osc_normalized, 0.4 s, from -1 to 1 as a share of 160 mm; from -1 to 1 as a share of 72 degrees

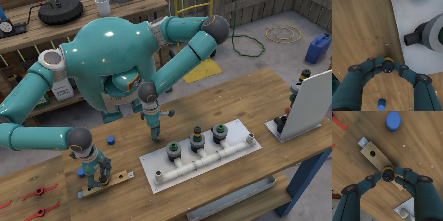R 488 -190 908, 0 0 -100, -78 62 0, 29, tips 0 -23 145, 12 23 146, -12 23 146. L 380 55 901, -1 -1 -100, 94 -34 -1, 21, tips 0 21 146, 12 -16 147, -12 -19 146. Base. Camera 1011 -71 1725, -65 19 -73, 37 93 -9

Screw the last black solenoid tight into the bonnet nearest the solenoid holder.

[0.003, 0.001, -0.019, 0.003, -0.005, 0.000, 0.51, 0.000, 0.000, 0.000, 0.000, 0.000, 0.000, 0.000, 0.000, 0.000, 0.054, 0.122, 0.465, 0.006, 0.004, 0.262, 0.99, 0.000, -0.220, -0.112, 0.000, 0.130, -0.075, 0.000, 0.178, -0.072, 0.000, 0.000, 0.000]
